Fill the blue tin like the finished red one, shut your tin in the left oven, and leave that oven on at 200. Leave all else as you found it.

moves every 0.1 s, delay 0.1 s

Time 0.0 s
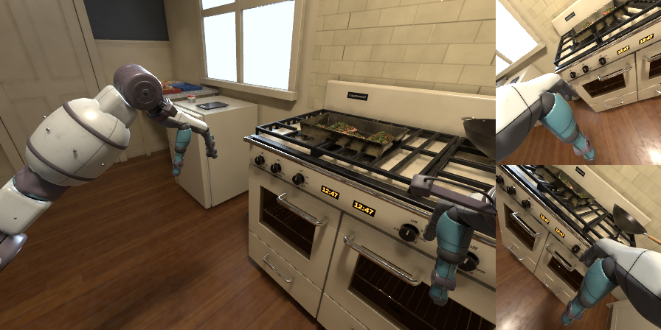C528 R583581316499600500557501582119t521486652i530630654m506630655e649550215 L462574397501600499443500418119t521513652i530370654m506370654e371585323 E535527

hold
B500501500
B502503501
B503507502
B505511503
B506515504
B508518505
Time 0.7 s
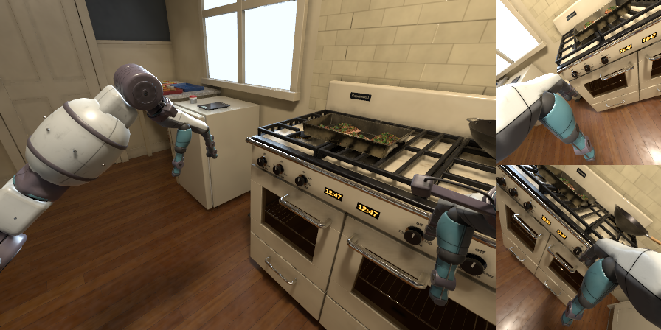C528 R582581316499600500557501582119t521486652i530630654m506630655e649551214 L462574397500600499443500418119t521513652i530370654m506370654e371585322 E535527

B510521506
B511524506
B512528507
B513531508
B515533509
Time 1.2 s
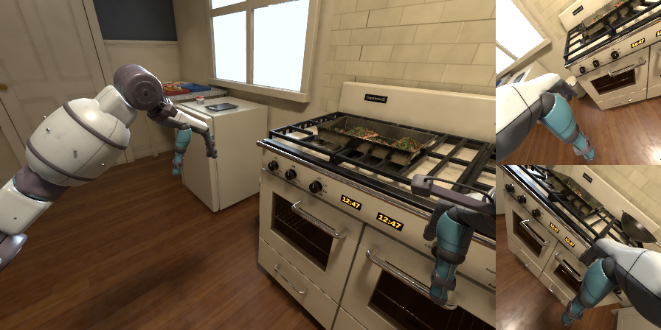C528 R582581316499600500557501582119t521486652i530630654m506630655e650550213 L462574397500600499443500418119t521513652i530370654m506370654e372585322 E535527

B516535509
B517537510
B517539510
B518540511
B518541511
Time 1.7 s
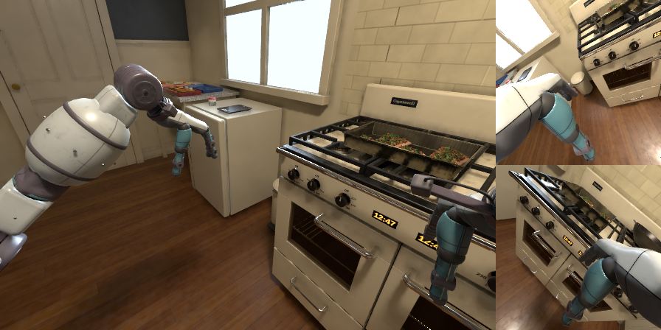C528 R582581316499600500557501582119t521486652i530630654m506630655e650550212 L462574397500600499443500418119t521513652i530370654m506370654e372585321 E535527

B518542512
B519543511
B519543511
B519543511
B518542512
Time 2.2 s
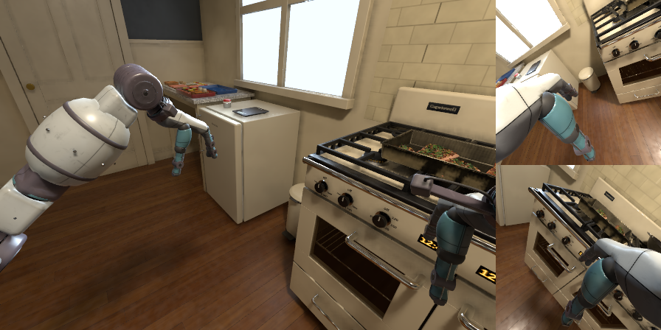C528 R583581316499600500557501582119t521486652i530630654m506630655e650550212 L462574397501600499443500418119t521513652i530370654m506370654e373585321 E535527

B518541511
B518540511
B517539510
B516537510
B515534509
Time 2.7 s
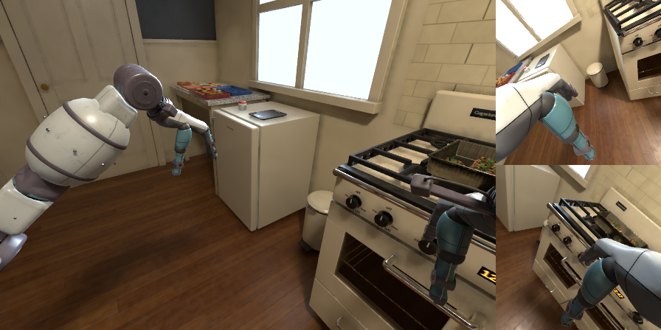C528 R582581316499600499557501582119t521486652i530630654m506630655e650550212 L462574397501600499443500418119t521513652i530370654m506370654e372585321 E535527

B515532509
B513530508
B512527507
B510524506
B509520505
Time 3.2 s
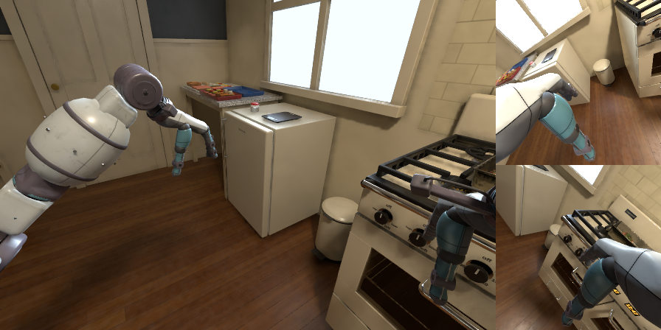C528 R583581316499600499557501582119t521486652i530630654m506630655e649550214 L462574397501600499443500418119t521513652i530370654m506370654e371585322 E535527

B508517505
B507514504
B505510503
B503506501
hold
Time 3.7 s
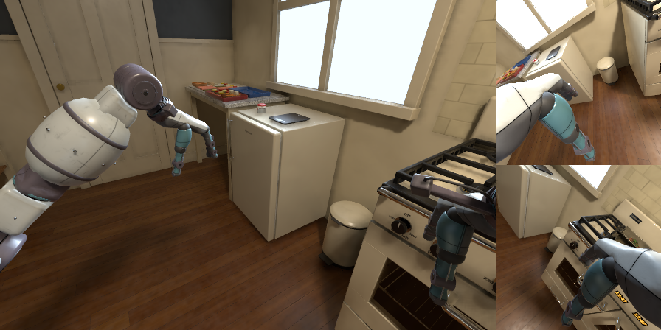C528 R583581316499600499557501582119t521486652i530630654m506630655e649550214 L463574397501600499443500418119t521513652i530370654m506370654e371585322 E535527

hold
hold
hold
hold
R507496489 L512504493501501499500t500499500i500501500m500502500
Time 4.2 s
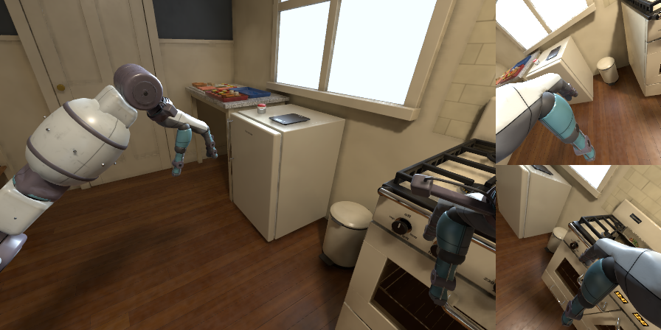C528 R583581316499600500557501582119t521486652i530630654m506630655e649550215 L462574397501600499443500418119t521513652i530370654m506370654e371585323 E535527

R516492476 L525508485502502498500t500495501i500505501m500505500
R526487462 L538513476503503497500t500492501i500508501m500508500
R531485454e511491440 L543514473504503496500t500490501i500509501m500510500
R534483450e509488431 L548516471504503495500t500490500i500510500m500511500
R534483450e505490429 L549517470504503495500t500490500i500510500m500511500
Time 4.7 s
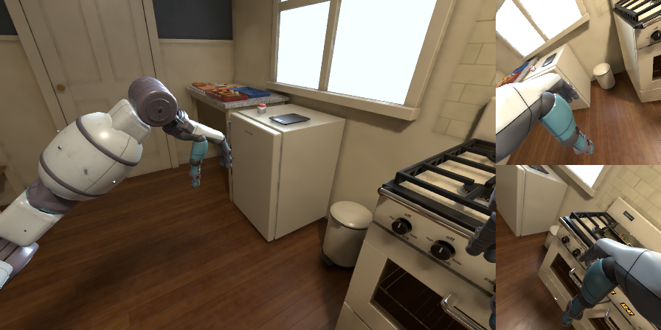C528 R593576301500600500557500582119t521486652i530630654m506630655e653549198 L478579388505600504440506420102t522503653i530381655m506380654e374590323 E535527

R534483450e501491426 L551518469504504495500t500490500i500510500m500511500
R534483450e496490426 L551518469504504495500t500489500i500510500m500510500
R534483451 L551518469504504495500t500489500i500510500m500510500
R531484454 L551517469505504495500t500489500i500510500m500511500
R525488462 L551518469505504495500t500490500i500510500m500511500e534530501
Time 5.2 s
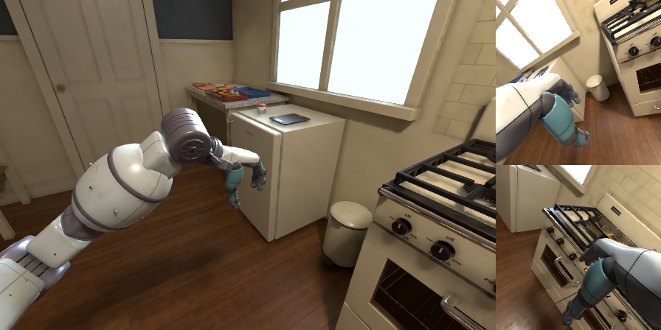C528 R610568276499600500557500582119t521486652i530630654m506630655e653544161 L504588373514598511436517425069t522487653i530398655m506397654e386603325 E535527

R518491473 L551518469504504495500t500491500i500511500m500511500
R510496486 L551519470504504495500t500491500i500507500m500506500
L551518470504504495500t500492500i500506500m500505500
L550519470504504495500t500498500i500504500m500504500
R500500501 L550518470504504495500t500497500
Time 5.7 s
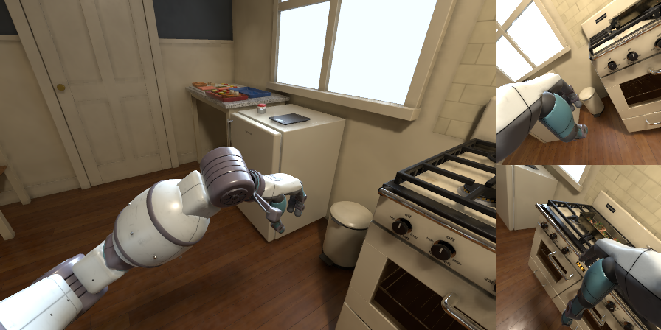C528 R616565267499600500557501582119t521486652i530630654m506630655e649542143 L530597358522596517433528431042t522473653i530411655m506410654e404617325 E535527

L550518469504504495500t500495499i500506499
L551518469505504495500t500499500i500501500
L551518469505503495500t499500500i500499500
L550518470504503495500t500501500
L550518469504504495500
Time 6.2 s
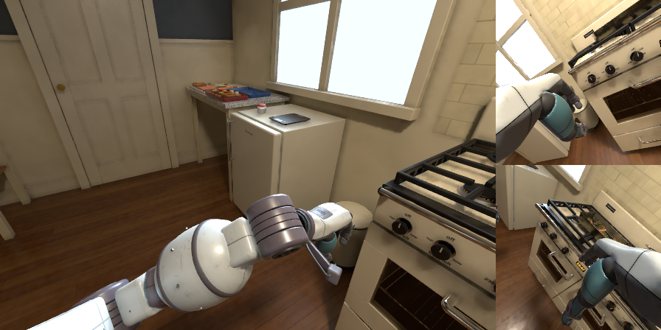C528 R616564267499600500557501582119t521486652i530630654m506630655e649542144 L555606343531592523432538437038t521471653i530413655m506413654e424630319 E535527

L550518469505504495500e535520482
L551518469505504495500e534518481
L551518470504504495500e534517480
L551519470504504495500e533517477
L550519470504504495500e532516477
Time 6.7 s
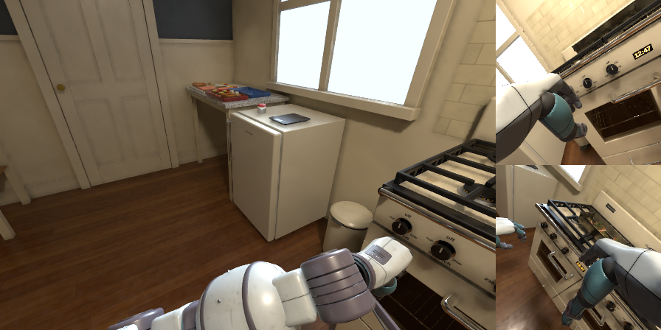C528 R616565267499600500557501582119t521486652i530630654m506630655e649542144 L581614328539588527431548445038t521471653i530413655m506413654e443641310 E535527

L550518469505504495500e531514476
L550518470505504495500e531512476
L551519470504504495500e531511476
L550519470504504495500e530510476
L547518472504504495500e528508477
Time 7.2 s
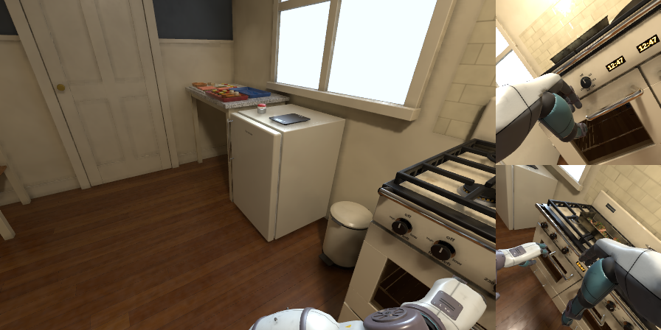C528 R616565267499600500557501582119t521486652i530630654m506630655e649542144 L607623313548582531432557454038t522471653i530413655m506413654e460647299 E535527

L542516475504503495500e525506479
L535514480503503496500
L528511484502502497500
L516507492501501498500
L506503496
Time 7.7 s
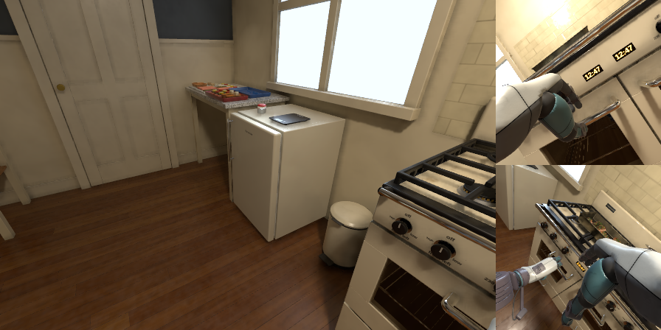C528 R616564267499600500557501582119t521486652i530630654m506630655e649542144 L626629302554577533434563460038t522471653i530413655m506413654e473650289 E535527

hold
hold
L506507504
L513515506
L518520508
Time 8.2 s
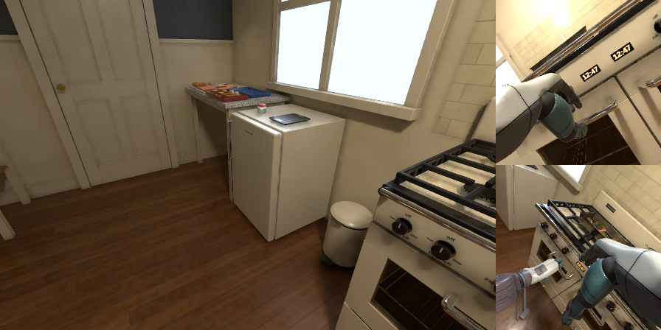C528 R616564267499600500557501582119t521486652i530630654m506630655e649542144 L628631303555577533434564460038t522471653i530413655m506413654e474650287 E535527

L518520508e508498500
L517519509
L516518508t500499500i500502500m500502500
L514516507t500496500i500506500m500505500
L510513505
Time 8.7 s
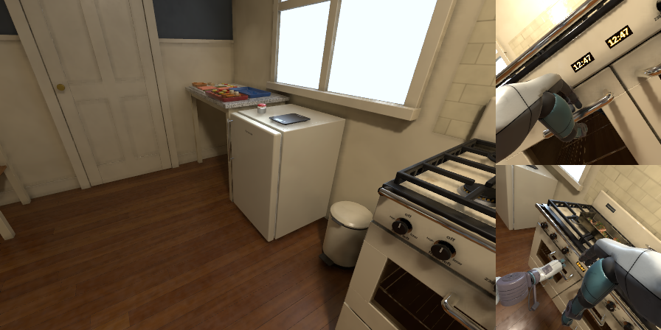C528 R616564267499600500557501582119t521486652i530630654m506630655e649542144 L637641306555577533434564460036t522471653i530414655m506414654e478649286 E535527

L505508503t500496500i500506500m500505500
Lt500497500i500506500m500505500
Lt500497500i500506500m500505500
Lt500497500i500506500m500505500
Lt500497500i500506500m500505500
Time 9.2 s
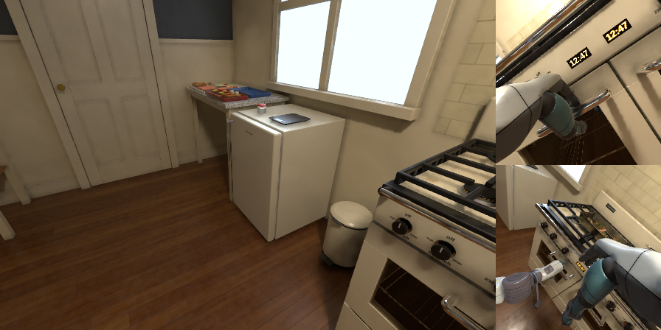C528 R616564267499600500557501582119t521486652i530630654m506630655e649542144 L639644307555577533434564460022t522465653i530424655m506422655e480649286 E535527

Lt499496500i500506500m500505500
Lt499496500i500506500m500505500
Lt500496500i500501499m500505500
Lt500496500i500501499m500505500
Rt500503501i500497501m500497500 L498501500500501500500t500496500m500505500
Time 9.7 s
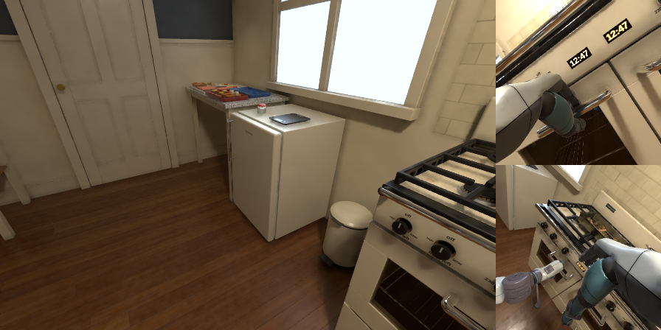C528 R616564267499600500557501582119t521486652i530630654m506630655e649542144 L639644308555577533434564460010t521459653i530429655m506430655e480649286 E535527

Rt500506501i500494501m500493500 L495500498500502500500t500496500m500505500
Rt500509501i500491501m500491500 L491500497500503501500t500496500m500501499
Rt500510500i500490500m500490500 L486500495499504502500t500496500
Rt500510500i500490500m500490500 L479499493499505502500t500496500m500502498
Rt500510500i500490500m500489500 L470498490498508503500t500496500e470496524
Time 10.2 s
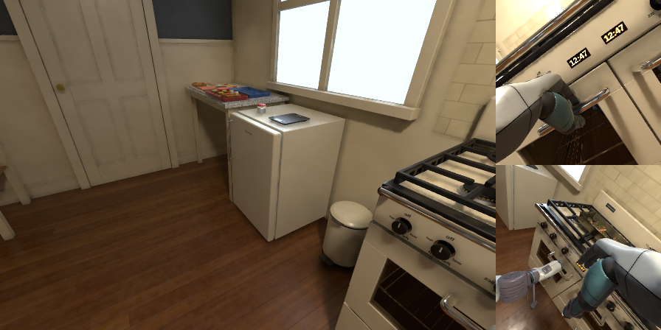C528 R616565267499600500557501582100t522498653i530617655m506619654e648542144 L635644306555578530431562463009t522453653i530422656m506427657e477649288 E535527

Rt500511500i500490500m500489500 L460498489498510504500t500496500e460492533
Rt500511500i500490500m500489500 L452499490498513505500t500499499i500507498m500504498e452485542
R500500500t500511500i500490500m500489500 L446499492497515506500t501486495i500510497m500505498e445478548
Rt500502500i500499500m500499500 L439499495497517508500t503474489i499517493m501509495e440468555
Rt500512499i500493499m500496499 L435499498497518509500t504468485i499521491m501511494e437458559
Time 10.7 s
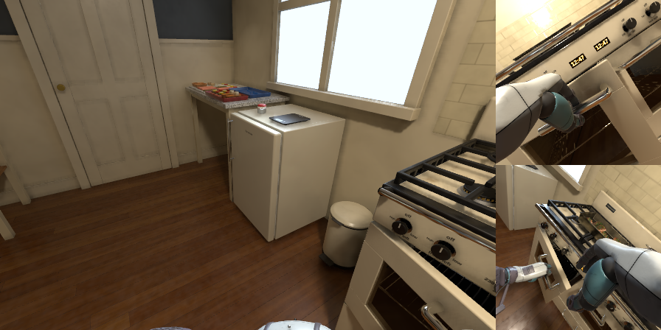C528 R616565267499600500557501582069t522513653i530603655m506603655e649542144 L617644301553582519422557474001t522451653i530429655m506431655e457644304 E535527

Rt499500500i500498500m500497500 L433497502498519509500
Rt500502500i500496500m500495500 L433496507498519509500t504472487i500518493
Rt501509500i500493500m500496500 L434496512499519509500m500508497
Rt501500500i500499500m500499500 L435496516499519509500m500507497
Rt500499500 L437496520499519509500e449413546
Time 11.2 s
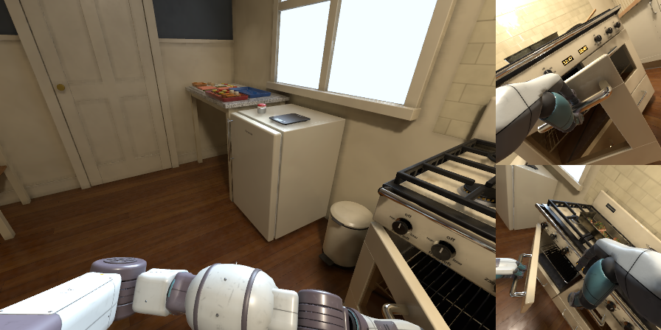C528 R616565267499600500557501582053t522522653i530595655m506597654e648542143 L581645303543590501410543501000t522447651i531432653m506435653e426620329 E535527

L441496523500518508500e457414538
L450495523500516506500e465426526
L457495522499514504500
L462495523499513502500e474458506
L464496525500512501500e472481495
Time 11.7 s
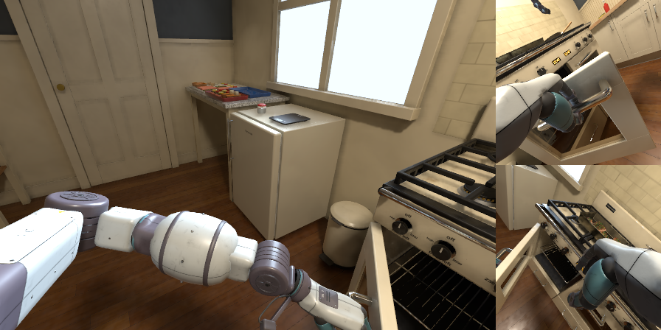C528 R616565267499600500557501582058t522519653i530597655m506598654e648542143 L555645314533594491410534526000t521446651i531433653m506435653e405585344 E535527

L466496526500512501500e472501487
L464496529500513501500e475504486
L460496537500515501500
L457495546500517500500
L458495551499518500500t507473488
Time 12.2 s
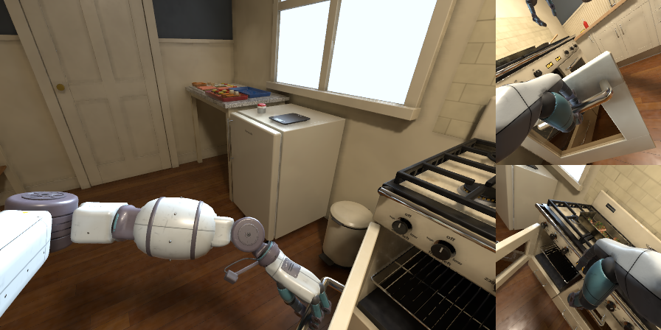C528 R616565267499600500557501582058t522519653i530597655m506598654e648542143 L536645329530594484418534546000t520446651i531433653m506435653e392581340 E535527

L461495554499518500500e502496502
L466495556500518501500e512496508
L470495559501518501500e521498512
L475495561501517501500e530501515
R499501504500498500500 L479495560501516502500
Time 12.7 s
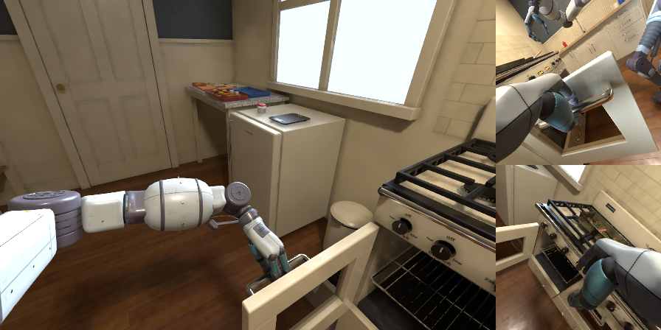C528 R616565267499600500557501582058t522519653i530597655m506598654e648542143 L519645356524594474437535569000t520446651i531433653m506434653e394581341 E535527

R500507515500494500500 L485495554501514502500
R500513528500490500500 L490495544501512502500
R500518538500486500500 L494494533501508501500t506474488i498517493m500509496
R499519541501485499500e507507531 L496494523501505501500t503484493i498510496m500505497
R499516536501487499500e506507526 L497494514501503501500t501497499i500502499m500501499
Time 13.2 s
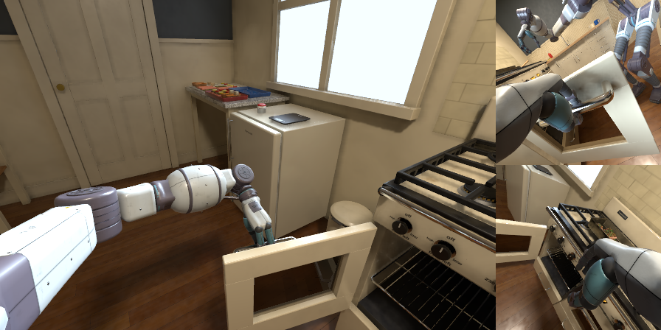C528 R616570279499600499543501590058t522519653i530597655m506598654e650545151 L512645378518594470453535581000t519447651i531434653m506434654e412583347 E535527

R499510524501491499500 L498495507t501500500i500499500m501500500
R500505511501495500500 L499495502t502499500i501498500m500499500
Lt502499499
Lt502498499i500499500m500499499
Lt502500499i500496500m500497499
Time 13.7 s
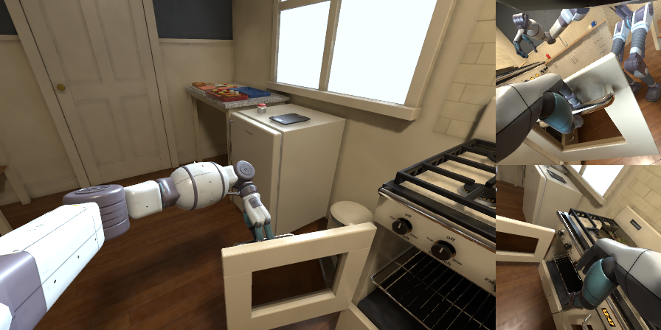C528 R616574288500600499533501594058t522519653i530597655m506598654e652547160 L512645381517594470455535582000t518452652i532432653m506431655e416583349 E535527

Lt503507500i500491501m500491499
Lt503513500i499487501m500487499
Lt503518500i499486501m501484499
R500499499 Lt501512501i499490501m500489500
Lt500505501i499496501m500494501
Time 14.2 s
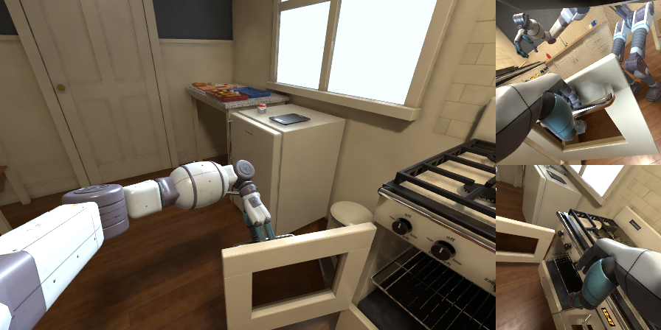C528 R616574288500600500533500594058t522519653i530597655m506598654e652547160 L512644382517594470454534582031t522468652i531417654m506415653e415583349 E535527

Lm500500501
Lm500502501
hold
Lm500502500
hold
L500499500
L500491500
L500481500e496490502
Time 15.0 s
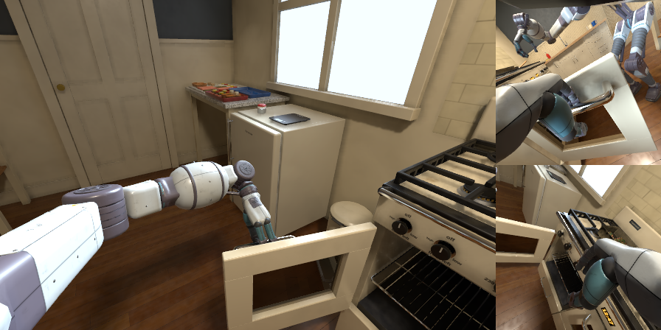C528 R616574288500600500533500594058t522519653i530597655m506598654e652547159 L512644381517594470454534582035t522470653i530415655m506414655e415583349 E535527

L500475500e495487503
L500476500
L500485500
hold
hold
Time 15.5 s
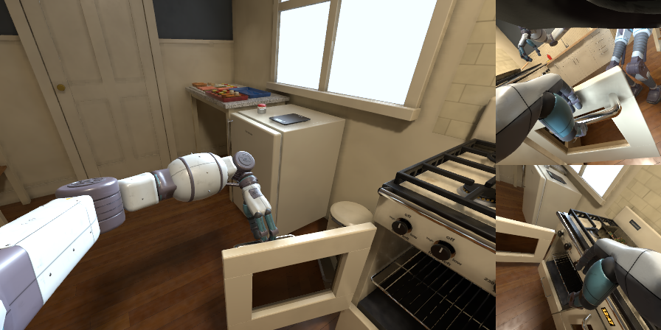C528 R616574288500600500533500594058t522519653i530597655m506598654e652547160 L512634382517594470454534582035t522470653i530415655m506414654e413578350 E535527

hold
R500500500
R500499500 L500499500
R500496500 L500496500e501503498
R500492500e499502502 L500491500e502506495
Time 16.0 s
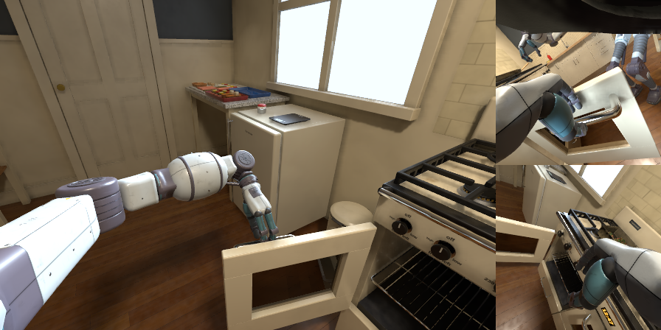C528 R616574288500600500533500594058t522519653i530597655m506598654e652547160 L512634382517594470454534582035t522470653i530415655m506414654e413578350 E535527

R500487500e499501503 L500486500501500500500e504505493
R500484499e498497503 L500482500e505500493
R500478500e498490502 L500479500e505494494
R499475500e498488503 L500475500e506491494
R499471500e498486504 L501471501e506489495
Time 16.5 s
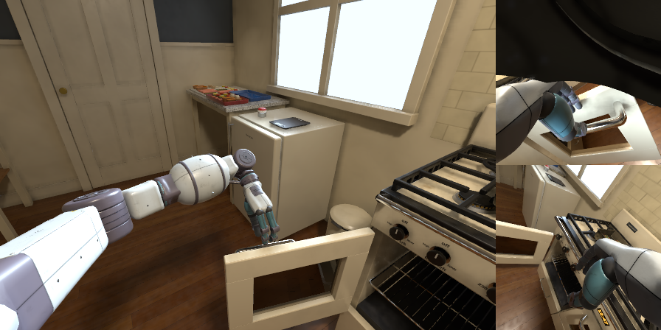C528 R617574289500600500533500594058t522519653i530597655m506598654e653552162 L513634383517594471454534582035t522470653i530415655m506414654e416586348 E535527

R500471500e498486504 L500471501e506488495
R500473500500500499500e498485504 L500474500e505487495
R500476501e498483502 L500476500e505485496
R500477500e498483501 L500477500e505484496
R500476500e498482501 L501476500e505484496
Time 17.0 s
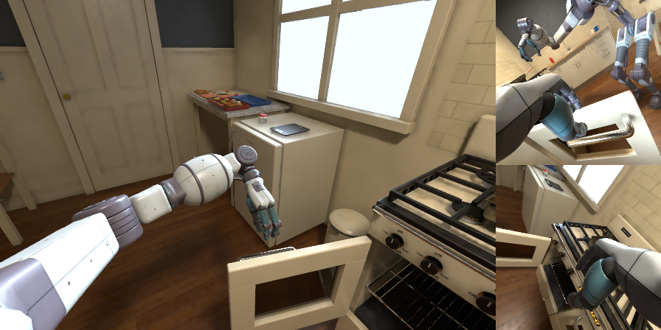C528 R619572292501600500533499594058t522519653i530597655m506598654e654558167 L515632386517594471454534582035t522470653i530415655m506414654e420592348 E535527

R500476500e498482501 L501476500e505483496
R500475500e498482501 L500475500e505482497
R500477500e498482500 L500476500e504481497
R500476500501500500500e498482501 L500476500e504482496
R500477500e498482500 L500477500e505482496
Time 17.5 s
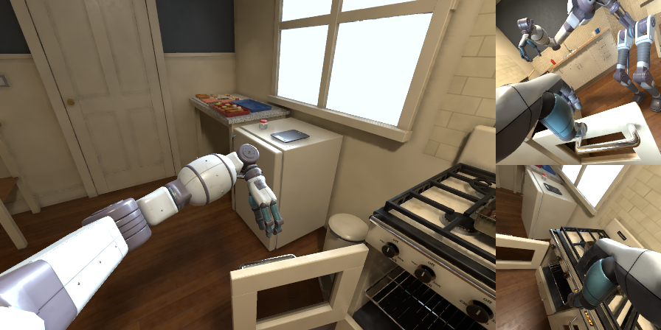C528 R621571294501600501533499594058t522519653i530597655m506598654e654560170 L517631388517594471454534582035t522470653i530415655m506414654e424596349 E535527

R500477500e498480500 L501477501501500500500e505481496
R500477500e498479501 L501476500e505480496
R500477500e497479501 L500477500e505480496
R500475500e497479501 L500475500e505479496
R500477500e497480500 L500477500e506479496
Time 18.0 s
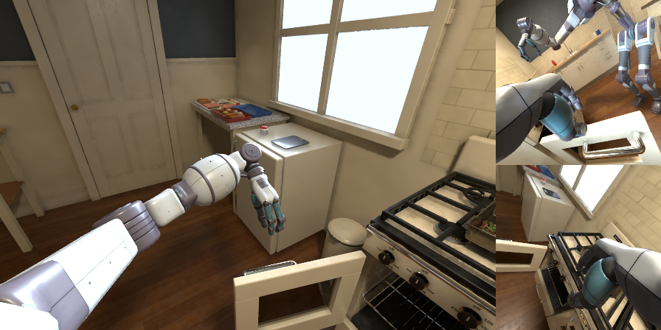C528 R623572297501600501533499594058t522519653i530597655m506598654e655562173 L519632391517594472454533583035t522470653i530415655m506414654e429597350 E535527

R500476500e496479500 L500476501e506478495
R500477499e496479499 L500477500e506477495
R500476499e495478498 L500475500500500499500e507477495
R500476499e495478498 L500476499e507477494
R500477500e494478498 L500477501e508476493
